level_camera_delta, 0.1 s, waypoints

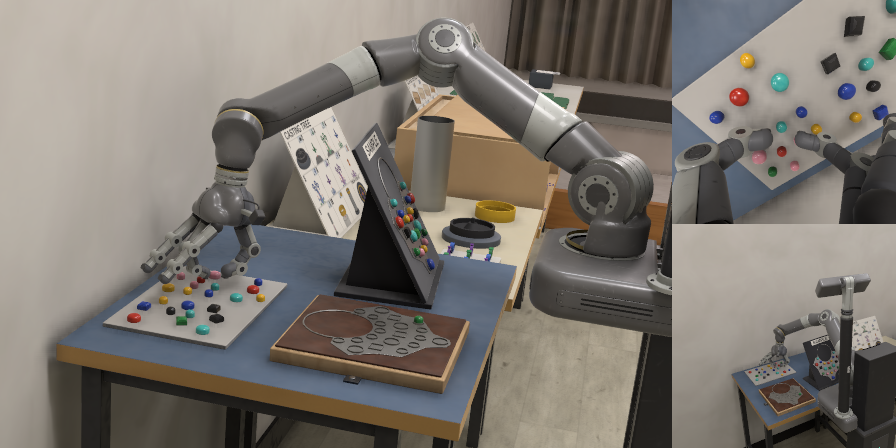R -173 650 1764, -11 99 -8, -77 -14 -62, 26, tips 0 -26 158, 30 124 157, 0 23 160, -30 125 157. Camera 1525, 2 29 96, 100 -8 0

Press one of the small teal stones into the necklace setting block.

R501500500500500501499t500500500i500500501m500499499r500500501
